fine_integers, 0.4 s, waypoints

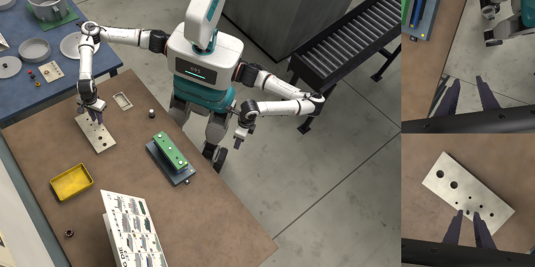R 437 -393 61, 0 0 -100, 0 -100 0, 26. L 331 300 182, 0 0 -100, -100 1 0, 40. Base. Camera 1100 339 1453, -50 -14 -86, -39 92 7
43744,-39325,6126,31407,7,-19,2605,33059,30009,18205,-22041,22341,-27,4016,0,0,0

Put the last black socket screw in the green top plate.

43589,-39212,3895,31386,-41,0,2605,33055,30015,18215,-22039,22341,-28,4016,1,2,5
